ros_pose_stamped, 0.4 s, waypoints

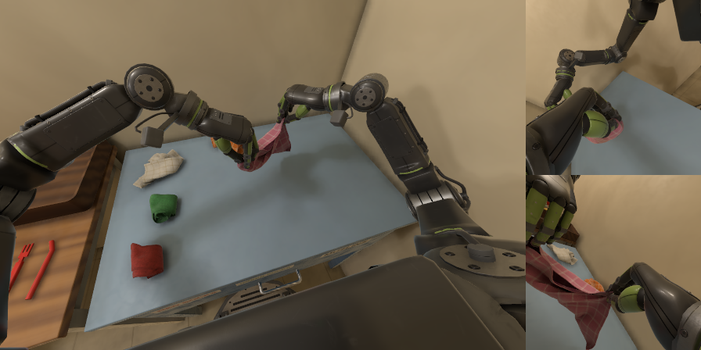R 518 -195 1053, 33 33 -88, 63 62 47, 0, tips 14 42 124, 22 53 126, 4 48 126, -13 47 122, -27 49 110. L 383 -54 1054, -5 -18 -98, 22 96 -19, 0, tips 12 -44 123, 22 -50 126, 4 -51 127, -13 -47 122, -28 -48 109. Base. Head -15 52. Camera 95 -21 1374, 59 -16 -79, -26 -97 0
right_pose: {position: {x: 0.5179, y: -0.1950, z: 1.0531}, orientation: {x: 0.377, y: 0.894, z: 0.222, w: 0.091}}
right_gripper: {position: 0.0000}
right_thumb: {thumb_x: 0.0143, thumb_y: 0.0423, thumb_z: 0.1242}
right_index: {index_x: 0.0218, index_y: 0.0526, index_z: 0.1263}
right_middle: {middle_x: 0.0040, middle_y: 0.0483, middle_z: 0.1260}
right_ring: {ring_x: -0.0127, ring_y: 0.0466, ring_z: 0.1217}
right_little: {little_x: -0.0273, little_y: 0.0487, little_z: 0.1095}
left_pose: {position: {x: 0.3825, y: -0.0539, z: 1.0539}, orientation: {x: -0.114, y: -0.989, z: 0.094, w: 0.015}}
left_gripper: {position: 0.0000}
left_thumb: {thumb_x: 0.0121, thumb_y: -0.0440, thumb_z: 0.1235}
left_index: {index_x: 0.0220, index_y: -0.0503, index_z: 0.1257}
left_middle: {middle_x: 0.0044, middle_y: -0.0510, middle_z: 0.1267}
left_ring: {ring_x: -0.0129, ring_y: -0.0473, ring_z: 0.1220}
left_little: {little_x: -0.0279, little_y: -0.0484, little_z: 0.1092}
base: {forward: 0.0000, left: 0.0000, turn_left: 0.000}
head: {pan: -0.263, tilt: 0.909}

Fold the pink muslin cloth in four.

right_pose: {position: {x: 0.5062, y: -0.2058, z: 1.0797}, orientation: {x: 0.493, y: 0.834, z: 0.213, w: 0.123}}
right_gripper: {position: 0.0003}
right_thumb: {thumb_x: 0.0217, thumb_y: 0.0847, thumb_z: 0.0973}
right_index: {index_x: 0.0182, index_y: 0.0246, index_z: 0.1120}
right_middle: {middle_x: 0.0051, middle_y: 0.0345, middle_z: 0.1180}
right_ring: {ring_x: -0.0127, ring_y: 0.0465, ring_z: 0.1217}
right_little: {little_x: -0.0280, little_y: 0.0494, little_z: 0.1095}
left_pose: {position: {x: 0.4184, y: -0.0289, z: 1.0813}, orientation: {x: -0.134, y: -0.985, z: 0.105, w: 0.019}}
left_gripper: {position: 0.0004}
left_thumb: {thumb_x: 0.0219, thumb_y: -0.0842, thumb_z: 0.0979}
left_index: {index_x: 0.0173, index_y: -0.0229, index_z: 0.1104}
left_middle: {middle_x: 0.0049, middle_y: -0.0352, middle_z: 0.1174}
left_ring: {ring_x: -0.0129, ring_y: -0.0472, ring_z: 0.1220}
left_little: {little_x: -0.0278, little_y: -0.0484, little_z: 0.1092}
head: {pan: -0.265, tilt: 0.909}
